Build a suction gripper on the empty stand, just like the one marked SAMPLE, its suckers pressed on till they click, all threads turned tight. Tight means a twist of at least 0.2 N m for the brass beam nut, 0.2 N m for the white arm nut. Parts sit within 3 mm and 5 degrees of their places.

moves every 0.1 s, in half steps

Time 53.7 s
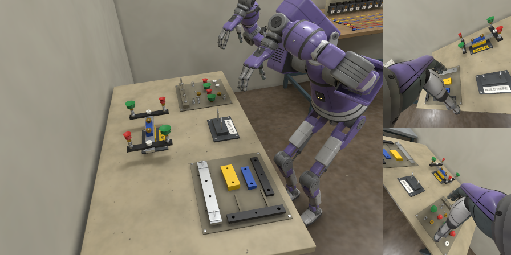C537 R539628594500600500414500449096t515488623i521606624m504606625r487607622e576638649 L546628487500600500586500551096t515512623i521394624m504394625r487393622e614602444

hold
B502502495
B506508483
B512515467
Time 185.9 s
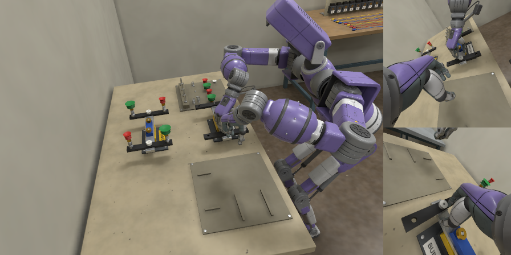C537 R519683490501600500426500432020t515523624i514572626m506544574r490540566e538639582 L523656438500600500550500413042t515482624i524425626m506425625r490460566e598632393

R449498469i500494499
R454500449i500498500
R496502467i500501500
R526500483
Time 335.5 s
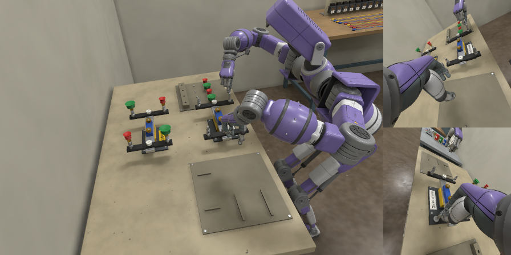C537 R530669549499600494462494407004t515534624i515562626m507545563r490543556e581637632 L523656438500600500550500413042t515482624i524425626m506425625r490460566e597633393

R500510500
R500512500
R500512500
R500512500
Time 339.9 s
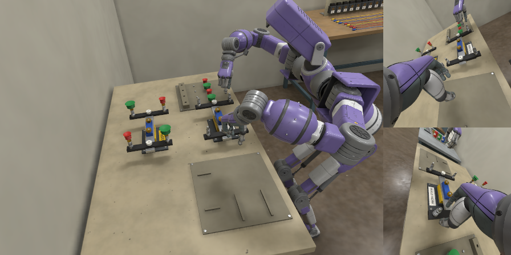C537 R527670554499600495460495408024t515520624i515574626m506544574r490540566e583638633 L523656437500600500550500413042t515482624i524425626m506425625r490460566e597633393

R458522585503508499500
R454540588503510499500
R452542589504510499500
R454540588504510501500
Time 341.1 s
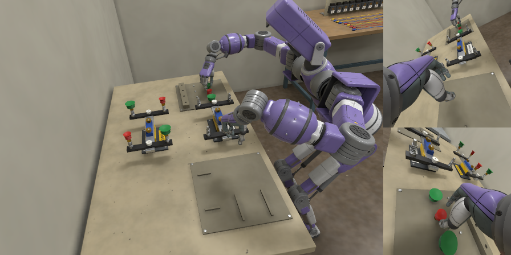C537 R505689597500600500447500415027t515518624i515576626m506544574r490540566e587643634 L523656437500600500550500413042t515482624i524425626m506425625r490460566e597633393

hold
R501518498
R501534498
R500534500
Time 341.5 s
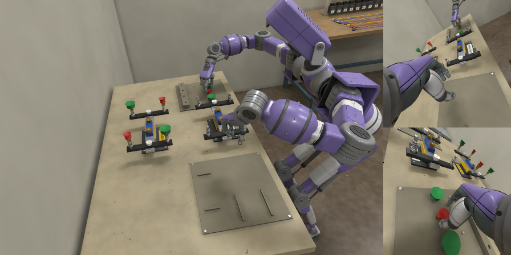C537 R505693597500600500446500416027t515518624i515576626m506544574r490540566e587643634 L523656437500600500550500413042t515482624i524425626m506425625r490460566e597633393

R500526500
R500516500
hold
hold
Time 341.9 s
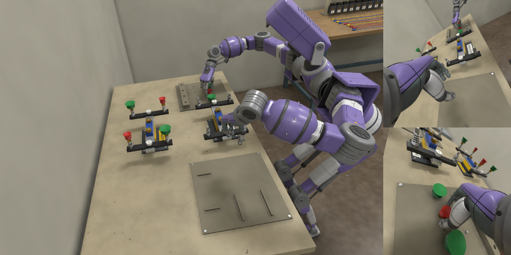C537 R506697597500600500447500416027t515518624i515576626m506544574r490540566e587644634 L523656437500600500550500413042t515482624i524425626m506425625r490460566e597633393

Rt500503500i500496500
Rt500506500i500494500
Ri500494500
Rt500505500i500493500
Rt500504500i500493500
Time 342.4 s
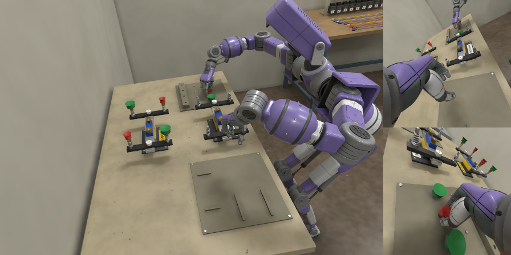C537 R506697597500600500447500416018t515524624i515569626m506544574r490540566e587644634 L523656437500600500550500413042t515482624i524425626m506425625r490460566e597633393

Rt500504500i500493500
Rt500501500i500497499
Rt500507498i501492497m500500499r500500499
Rt501514496i502486495m500500497r500500497
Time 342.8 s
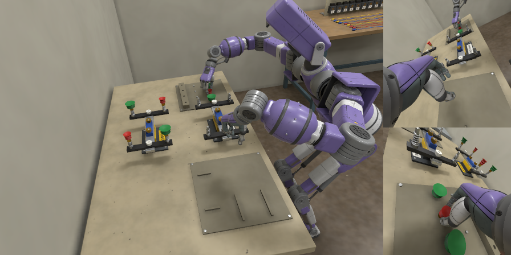C537 R506697597500600500446500416016t515524625i515566626m506544574r490540566e587644634 L523656437500600500550500413042t515482624i524425626m506425625r490460566e597633393

Rt502518495i503483495
Rm500500497r500500497
Rm500500497r500500497
Rm500500497
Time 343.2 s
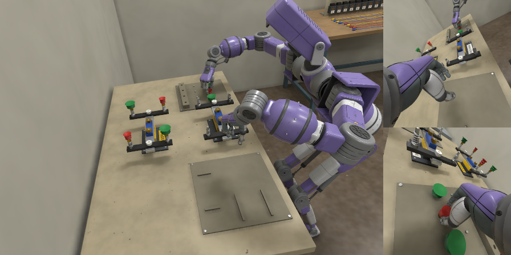C537 R506697597500600500446500416014t515526624i516565625m506544571r490541562e587644634 L523656437500600500550500413042t515482624i524425626m506425625r490460566e597633393

Rm500500497r500500497
hold
R501496498m500500497r500501497
R501476498
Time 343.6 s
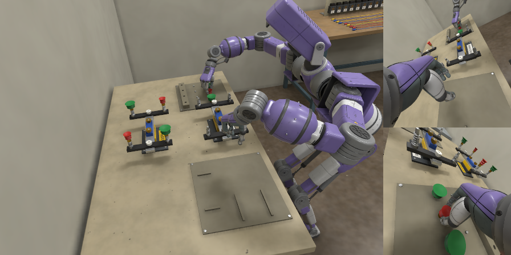C537 R506696596500600500447500416014t515526624i516565625m507544567r490541558e587644634 L523656437500600500550500413042t515482624i524425626m506425625r490460566e597633393

R499452491
R499438464m500500497r500501498e489482496 Le499500502
R496436434
R495446412
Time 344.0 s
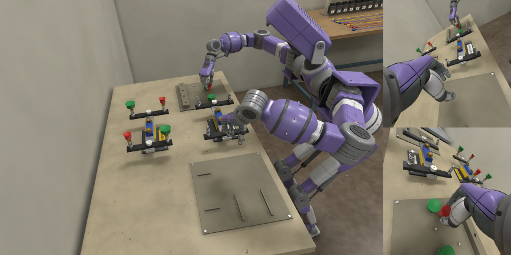C537 R505683587500600500446500416014t515526624i516565625m507544564r490542556e585641634 L523656437500600500550500413042t515482624i524425626m506425625r490460566e597633393

R494462401m500501499r499501499
R494468395e453486476 Le499500502
R495470393e450480473 Le499500502
R496470396
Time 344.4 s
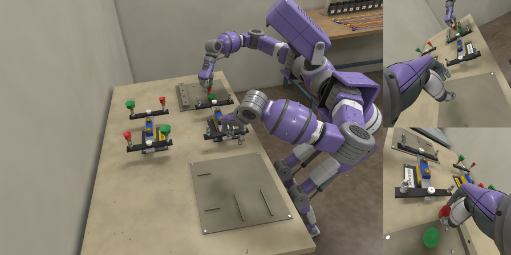C537 R504676564500600500446500416014t515526624i516565625m507545563r489543556e576638629 L523656438500600499550500413042t515482624i524425626m506425625r490460566e597633393

R496468396
R496472398
R494478395
R493482393e444472446
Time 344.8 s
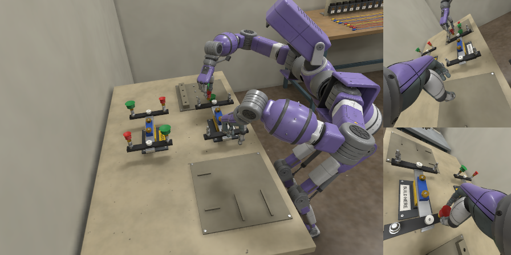C537 R502671541500600500447500416014t515526624i516565625m507545563r489543556e563634620 L523656438500600499550500413042t515482624i524425626m506425625r490460566e597633393

R495484393e444474440
R495484393e446478434
R495486393e446480426
R494486395e453476424
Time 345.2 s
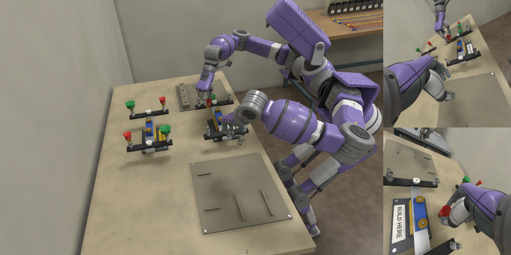C537 R501667518500600500447501415014t515526624i516565625m507545563r489543556e551629605 L523656438500600499550500413042t515482624i524425626m506425625r490460566e597633393

R496484391
R496486391
R496486391
R494488395
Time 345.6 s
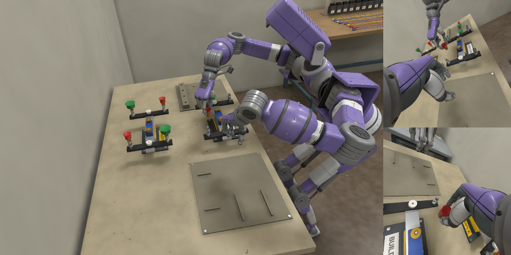C537 R500664494500600500447501416014t515526624i516565625m507545563r489543556e542625586 L523656437500600499550500413042t515482624i524425626m506425625r490460566e597633393

R496490402e480484412
R496500427e489490436
R498510455e492500455
R499510479
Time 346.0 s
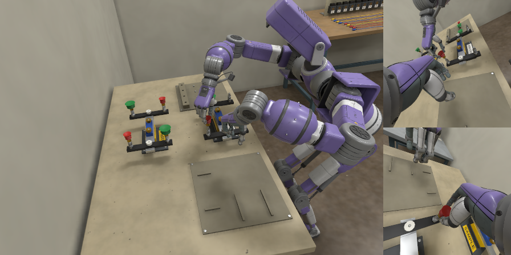C537 R499665480500600500447500415014t515526624i516565625m507545563r489543556e538623571 L523656437500600499550500413042t515482624i524425626m506425625r490460566e597633393

hold
R500500500
hold
Rt503516496i501484495
R499504504
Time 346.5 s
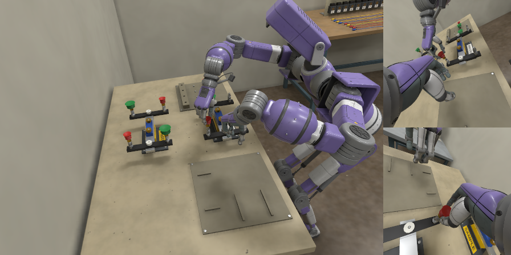C537 R499665480500600500446500416014t516526624i515565625m507545563r489543556e538623570 L523656437500600500550500413042t515482624i524425626m506425625r490460566e597633393

R499506508
R500508506
R499510502
R500512500
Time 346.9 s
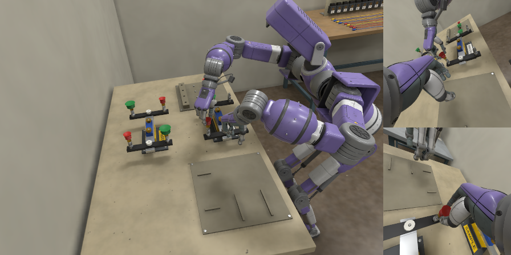C537 R499667481500600500447500416014t517526624i515565625m507545563r489543556e538624571 L523656437500600500550500413042t515482624i524425626m506425625r490460566e597633393

R500512500
R500512500t500516496
R500510500
R500506500
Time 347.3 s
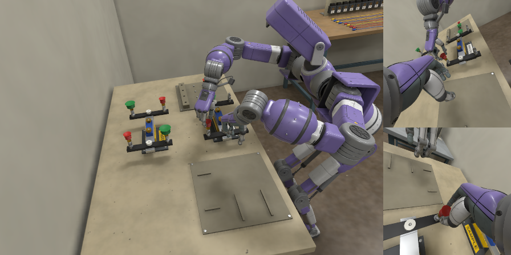C537 R499669481500600500446500416014t517526624i515565625m507545563r489543556e538625571 L523656437500600500550500413042t515482624i524425626m506425625r490460566e597633393

hold
hold
Rt499515496i502485496
Rt500507499i501493499
Rt500499500i500501500
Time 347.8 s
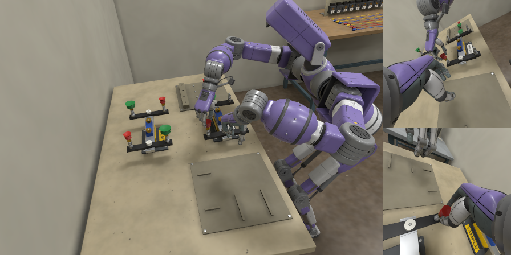C537 R499669481500600500446500416015t516525624i515566626m507545563r489543556e538626572 L523656437500600500550500413042t515482624i524425626m506425625r490460566e597633393

hold
Rt501498500i500501500
Rt500498500i500502500
Rt500496500i500504500
Rt499493500i500508500m500498503r500498504
Rt499495500m500498507r501497506
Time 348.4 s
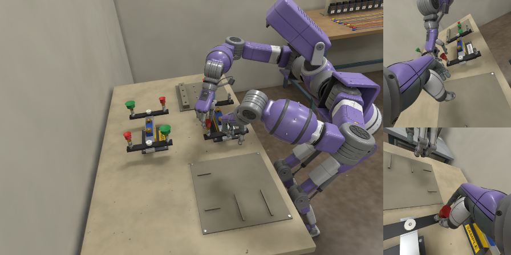C537 R499669481500600500446500416024t516519624i515573626m507544564r489542557e538626571 L523656437500600500550500413042t515482624i524425626m506425625r490460566e597633393

Rm500499509r501497507
Rr501499506
Rm500501505r500500505
hold
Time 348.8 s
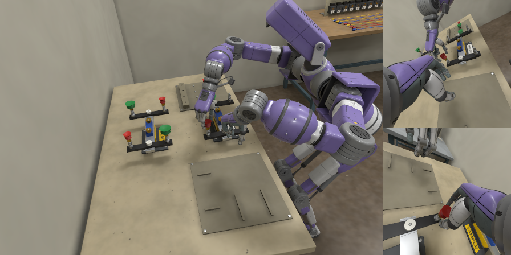C537 R499669481500600500447500416027t516517624i515576626m507543573r490540565e538626571 L523656437500600500550500413042t515482624i524425626m506425625r490460566e597633393

R500486500
R500468500
R507466511
R519476527
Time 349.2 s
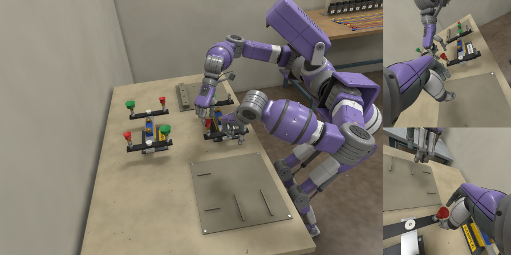C537 R500664483500600500446500416027t516517624i515576626m507544574r490540566e538624572 L523656437500600500550500413042t515482624i524425626m506425625r490460566e597633393

R521490532
R517500526e508490528
R510508516e505498518
R504510506e500504506
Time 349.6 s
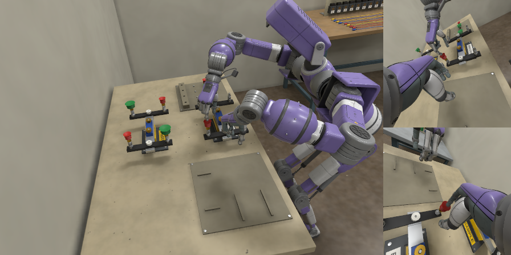C537 R503664487500600500446500416027t516517624i515576626m507544574r490540566e540622578 L523656437500600500550500413042t515482624i524425626m506425625r490460566e597633393

R501514503501500498500e499504502
R500514500
R500520500
R499524502
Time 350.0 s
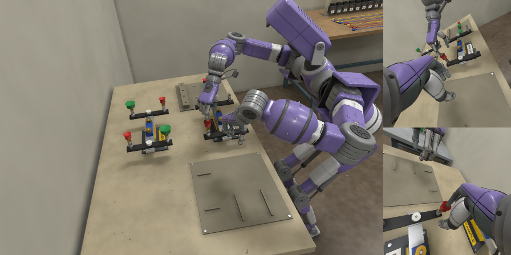C537 R503664487499600498446498416027t516517624i515575625m507544574r490540566e540623579 L523656438500600500550500413042t515482624i524425626m506425625r490460566e597633393

R499524502
Ri501500500
R499522502
hold
hold
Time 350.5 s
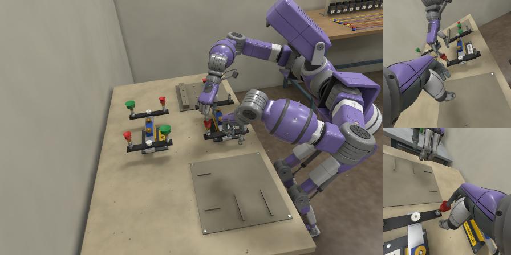C537 R503665487499600498446497416027t516517624i515575625m507544574r490540566e540623580 L523656438500600500550500413042t515482624i524425626m506425625r490460566e597633393

R501506503
R501484504t499499500i500503501
R501478528t499493500i500509501
R504484564i500508500
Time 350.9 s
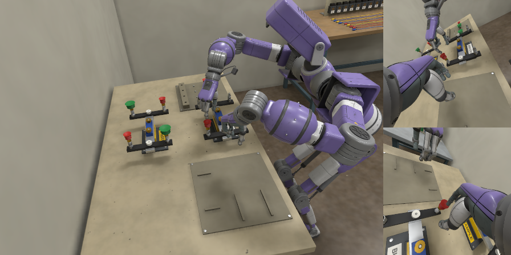C537 R503662492500600500446500416033t515514624i515581626m507544574r490540566e541622581 L523656437500600500550500413042t515482624i524425626m506425625r490460566e597633393

R505502594t500494500i500505500e526510582
R504520602e532518588
R504528604e538522588
R504528604
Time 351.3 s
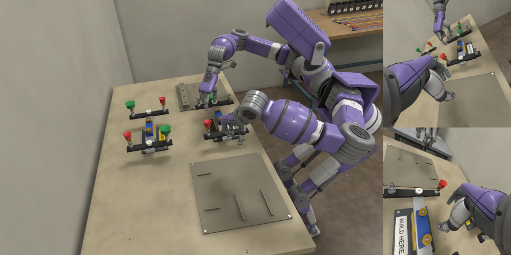C537 R505666514500600500446500416039t515510624i515584626m507544574r490540566e548626599 L523656437500600500550500413042t515482624i524425626m506425625r490460566e597633393

R504528604
R506530605
R506530605
R504528604e561522564
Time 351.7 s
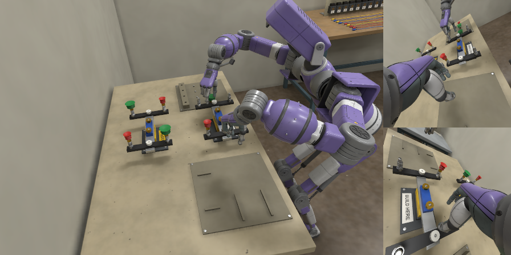C537 R506672537500600500447500416039t515510624i515584626m507544574r490540566e559633616 L523656437500600500550500413042t515482624i524425626m506425625r490460566e597633393

R503530606e563520558
R504530604e562520550
R504534602
R504536602
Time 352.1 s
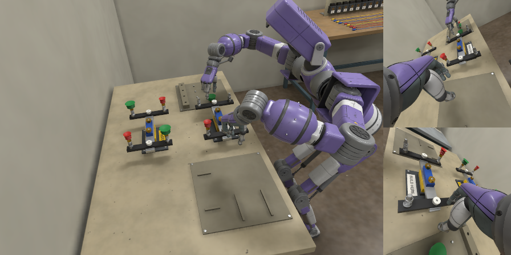C537 R507679559500600500447500415039t515510624i515584626m507544574r490540566e573637627 L523656438500600500550500413042t515482624i524425626m506425625r490460566e597633393

R503536600
R504538598
R504538577
R503536549
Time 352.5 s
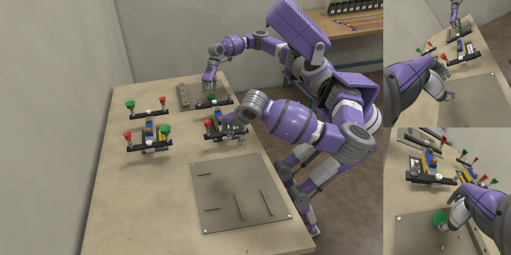C537 R508687578500600500446500416039t515510624i515584626m507544574r490540566e584641633 L523656438500600500550500413042t515482624i524425626m506425625r490460566e597633393

R499524523
R499510508
hold
hold
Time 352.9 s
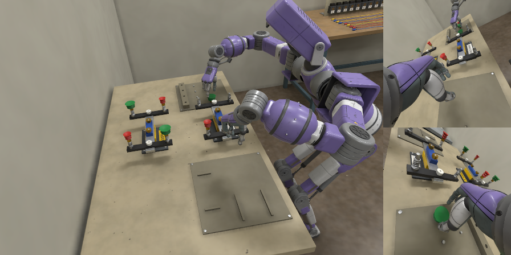C537 R508689580500600500447500416039t515510624i515584626m507544574r490540566e585642633 L523656437500600500550500413042t515482624i524425626m506425625r490460566e597633393

R499518497
R499534497
R499536497
R500526500
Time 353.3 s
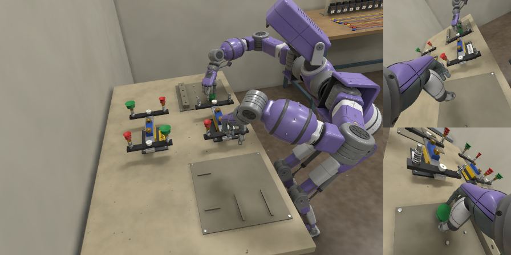C537 R508695579500600500446500416039t515510624i515584626m507544574r490540566e584643633 L523656437500600500550500413042t515482624i524425626m506425625r490460566e597633393

R500516500
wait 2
Rt500504500i500498500
Rt500507500i500496500
Rt500506500
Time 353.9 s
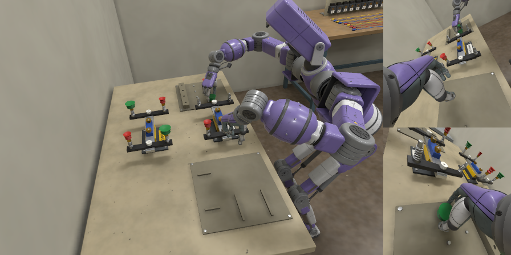C537 R508697579500600500446500416035t515513624i515582626m507544574r490540566e584643633 L523656437500600500550500413042t515482624i524425626m506425625r490460566e597633393

Rt500504500i500496500
Rt500503500i500495500
Rt500503500i500495500
Rt500503500i500494500
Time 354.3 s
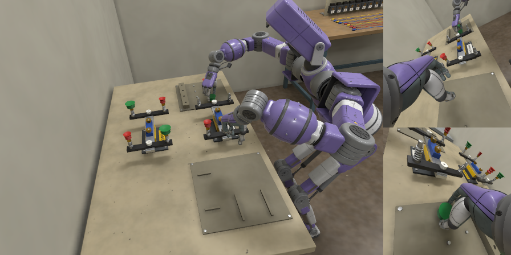C537 R508697579500600500446500416028t515518624i515577626m507544574r490540566e584643633 L523656437500600500550500413042t515482624i524425626m506425625r490460566e597633393

Rt500504500i500494500
Rt500502500i500496499
Rt501509499i501491498m500500498r500500498
Rt501516497i501485497m500500497r500500497
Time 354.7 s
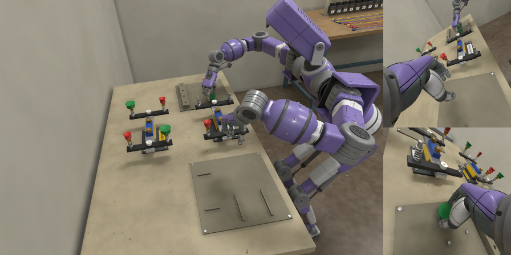C537 R508697579500600500446500416026t515518625i515574625m507544574r490540566e584643633 L523656437500600500550500413042t515482624i524425626m506425625r490460566e597633393

Rt502518496i502484496
Rt501519496i502483496m500500497r500500497
Ri502482496m500500497r500500497
Rm500500497
